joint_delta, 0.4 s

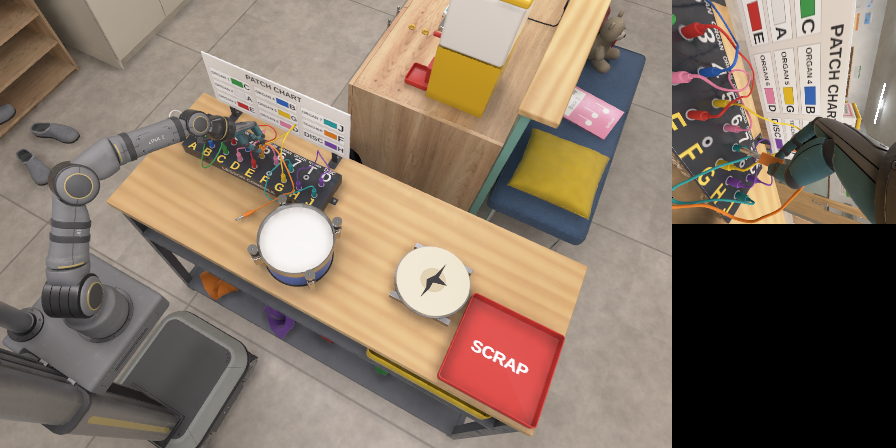R joints -27 47 -48 73 3 29 -12, 652 -122 187, -1 -61 -79, 100 -1 -1, 2, tips 14 29 104, 14 49 106, 6 38 52. Torso joints 580. Base. Camera 68 -693 1259, 39 22 -89, 48 -87 0

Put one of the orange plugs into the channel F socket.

R393705352481434493677498t500517493i503481491m500500500 B500500500
